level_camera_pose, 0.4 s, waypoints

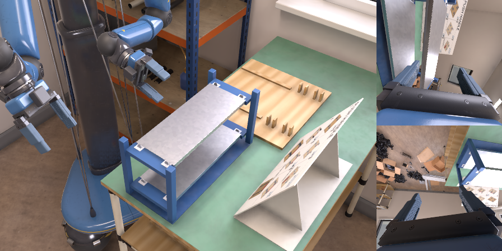R -300 705 721, 51 80 -30, 37 11 92, 94. L -76 805 1030, 75 29 -60, 23 -96 -18, 94. Camera 1070, 1 68 73, 100 -1 0
R425676430551580470537511592094 L481701507575529440523404482094

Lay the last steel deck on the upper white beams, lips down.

done
